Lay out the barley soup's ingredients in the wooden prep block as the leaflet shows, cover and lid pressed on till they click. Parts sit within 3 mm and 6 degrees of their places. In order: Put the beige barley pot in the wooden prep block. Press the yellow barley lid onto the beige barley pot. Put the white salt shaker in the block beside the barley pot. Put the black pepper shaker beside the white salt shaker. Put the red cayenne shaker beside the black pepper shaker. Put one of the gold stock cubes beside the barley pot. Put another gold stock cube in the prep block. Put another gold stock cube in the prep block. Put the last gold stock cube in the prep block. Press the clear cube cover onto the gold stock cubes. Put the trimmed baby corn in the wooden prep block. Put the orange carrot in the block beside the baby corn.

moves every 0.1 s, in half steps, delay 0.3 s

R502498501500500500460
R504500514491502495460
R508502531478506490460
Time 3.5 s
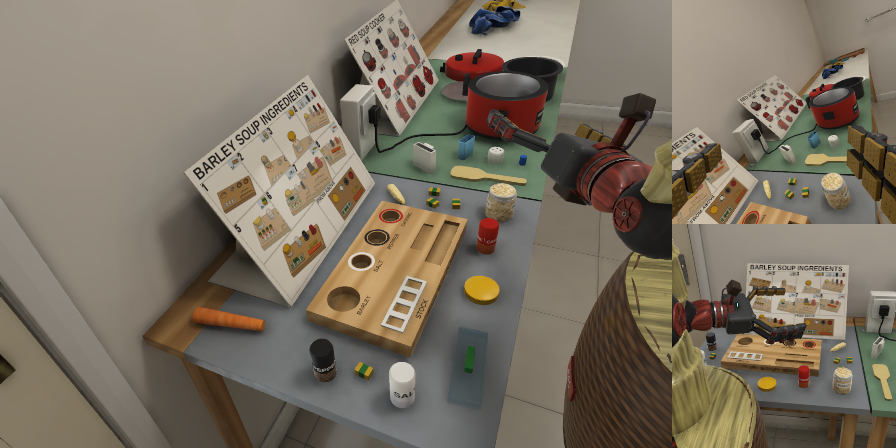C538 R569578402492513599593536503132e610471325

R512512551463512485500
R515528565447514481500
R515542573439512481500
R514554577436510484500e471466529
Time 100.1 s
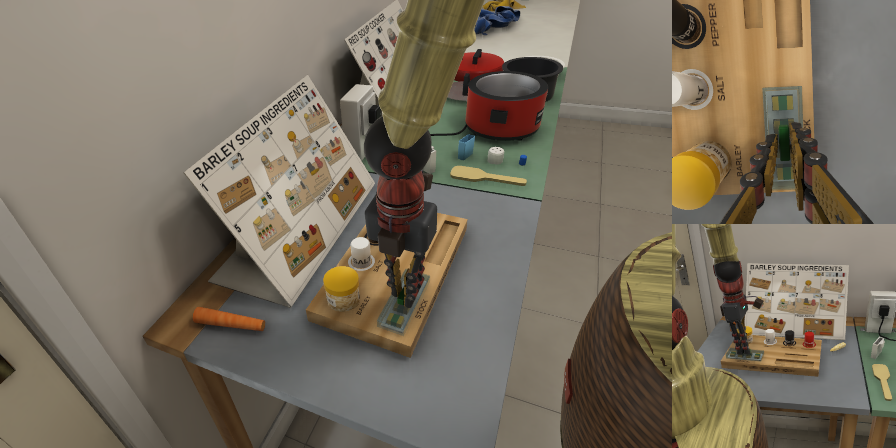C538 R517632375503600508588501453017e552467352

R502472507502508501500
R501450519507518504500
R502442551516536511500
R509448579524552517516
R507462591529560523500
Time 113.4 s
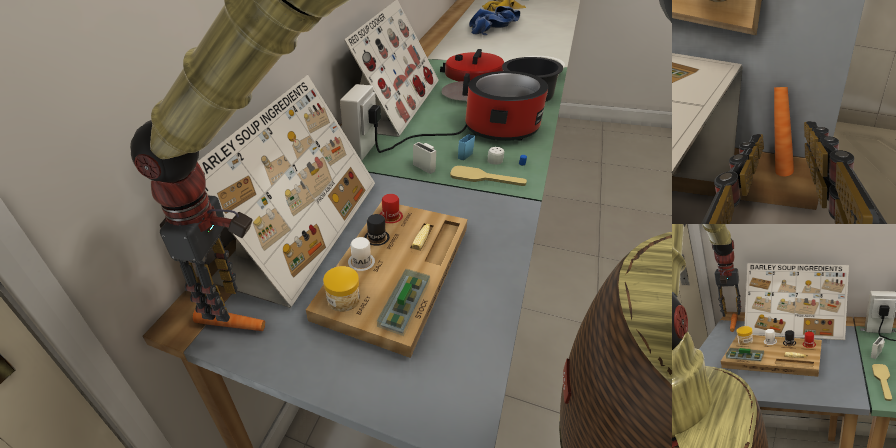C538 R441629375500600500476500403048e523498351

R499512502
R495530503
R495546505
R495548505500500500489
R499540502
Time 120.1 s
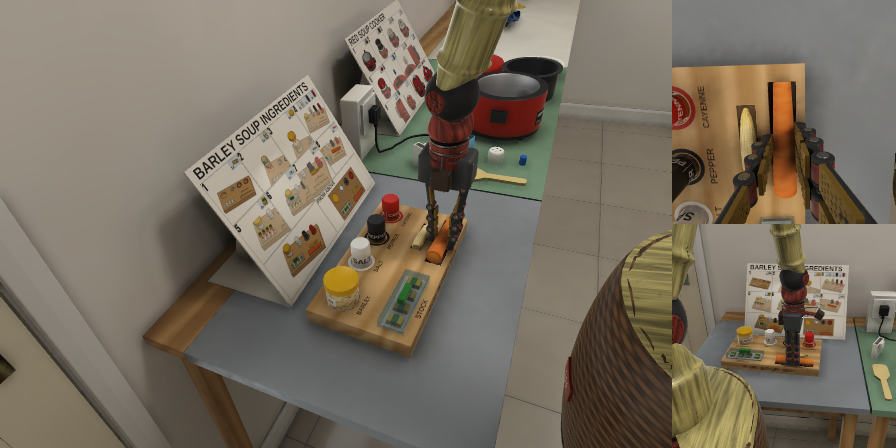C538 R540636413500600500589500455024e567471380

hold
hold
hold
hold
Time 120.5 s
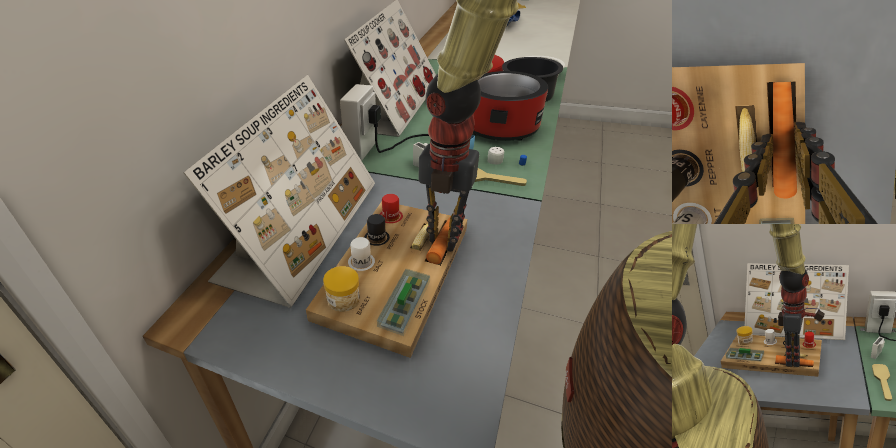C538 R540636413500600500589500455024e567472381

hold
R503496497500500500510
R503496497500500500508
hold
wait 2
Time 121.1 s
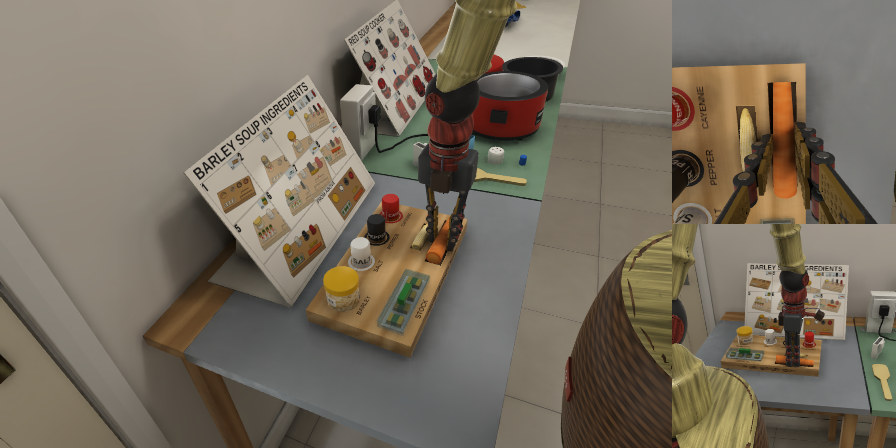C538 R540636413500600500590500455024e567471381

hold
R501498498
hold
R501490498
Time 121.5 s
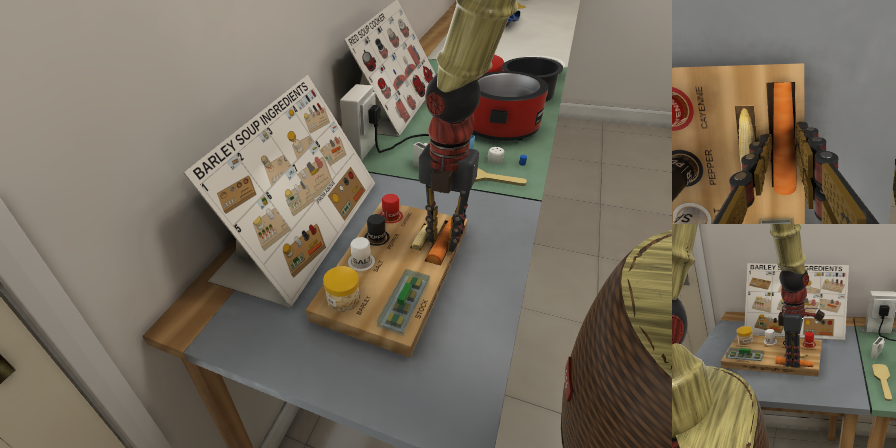C538 R540636413500600500589500455032e567471381

R501470498502498501500
R500444500508494500500
R498420501523482498500
R494408500535472495528
R485404500540468493500
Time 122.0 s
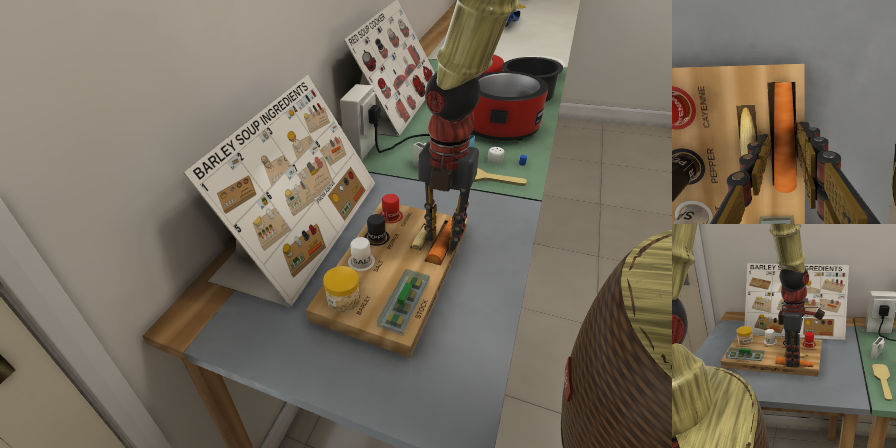C538 R540634413500600500590500456032e568470379

R476406504541466489500
R469418506538470490500
R465436507529478494500
R474458505518486497500
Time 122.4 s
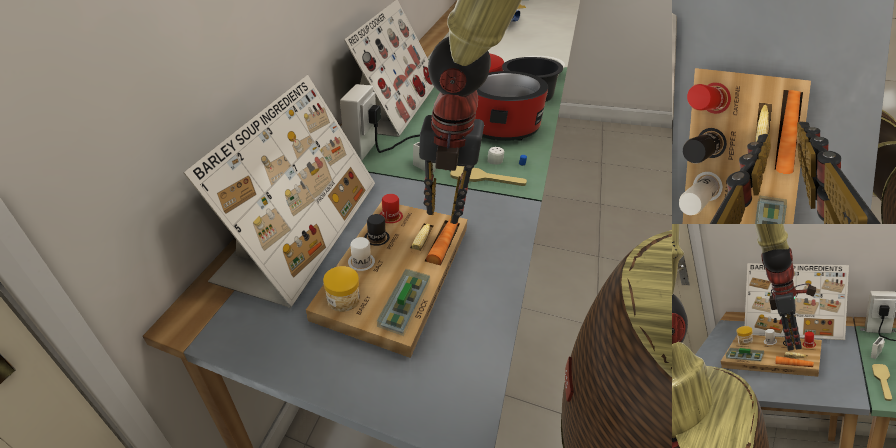C538 R539617413501598521596505472032e575458363

R487480502509494498500
hold
hold
hold
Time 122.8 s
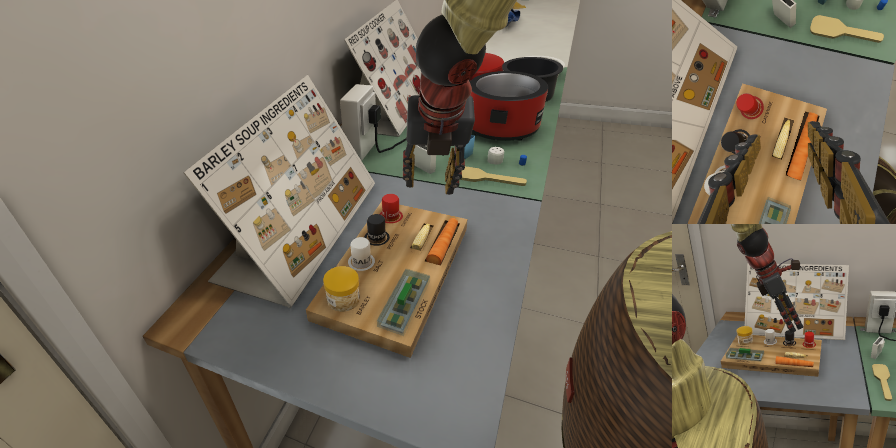C538 R532604414501591541599504489060e579455350

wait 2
R504498499
hold
R504498499
hold
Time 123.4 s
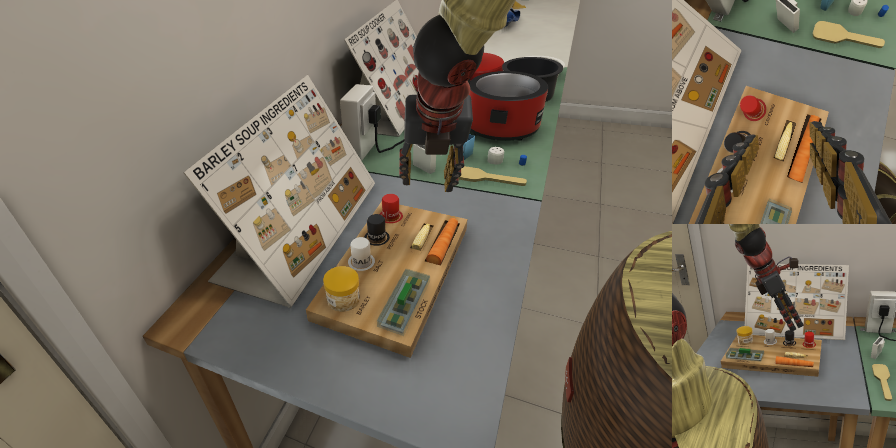C538 R532603414501591542599504490060e579455349

hold
hold
hold
hold
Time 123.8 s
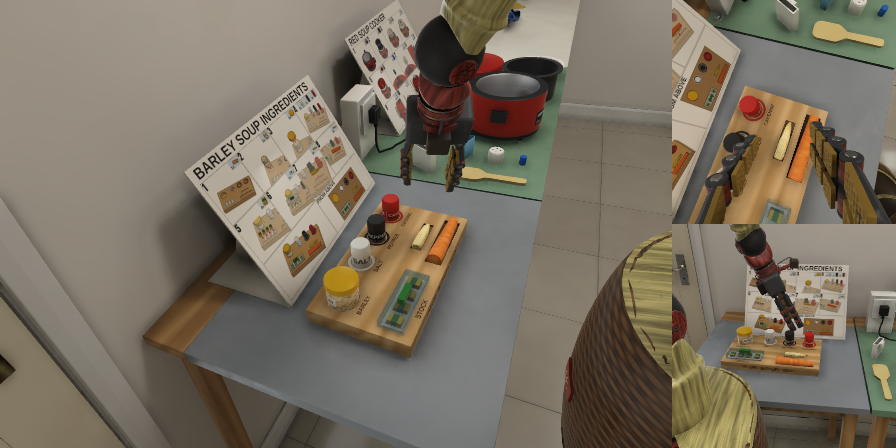C538 R532603414501591542599504490060e580455349

hold
hold
hold
hold
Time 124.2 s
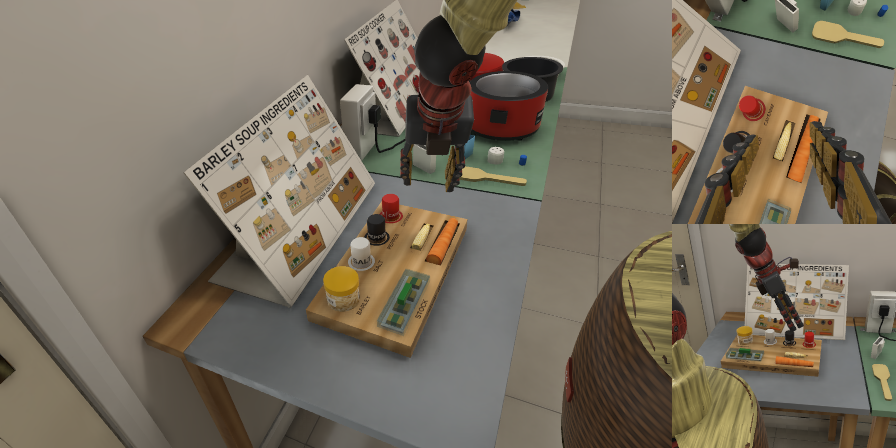C538 R532603414501591542599504490060e580455349

hold
hold
hold
hold
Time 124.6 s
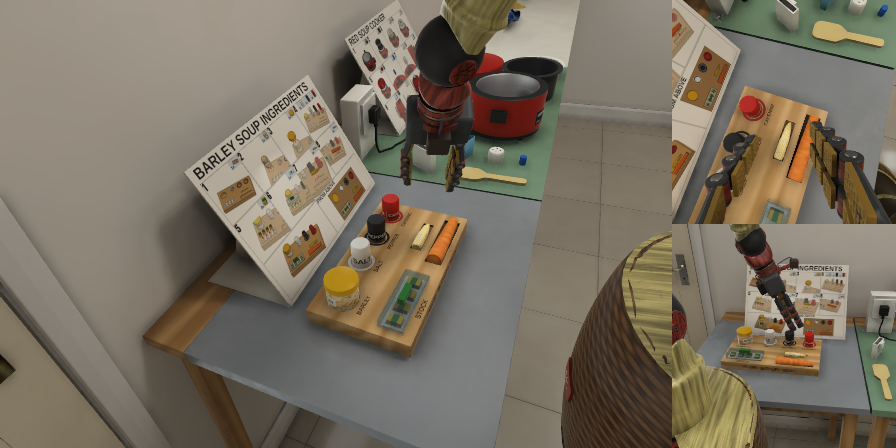C538 R532603414501591542599504490060e580455349

done
